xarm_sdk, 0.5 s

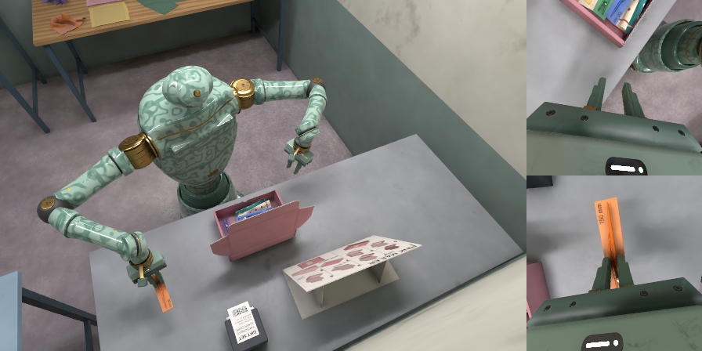R 460 -429 939, 31 -5 -95, -13 -99 0, 13. L 420 239 972, -2 -21 -98, -100 -8 4, 30. Base. Camera 902 -336 2039, -42 36 -84, 64 77 1
right.set_servo_cartesian([460.0, -428.9, 938.7, 179.7, -18.1, -7.5])
right.set_gripper_position(103)
left.set_servo_cartesian([420.4, 239.1, 971.8, 177.6, -12.0, -84.6])
left.set_gripper_position(235)
base.move(0.0, 0.0, 0.0)

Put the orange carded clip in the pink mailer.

right.set_servo_cartesian([459.7, -427.5, 938.5, 179.3, -18.4, -7.4])
right.set_gripper_position(82)
left.set_servo_cartesian([420.3, 239.4, 971.8, 177.6, -12.1, -84.6])
base.move(-15.6, 103.3, -13.6)
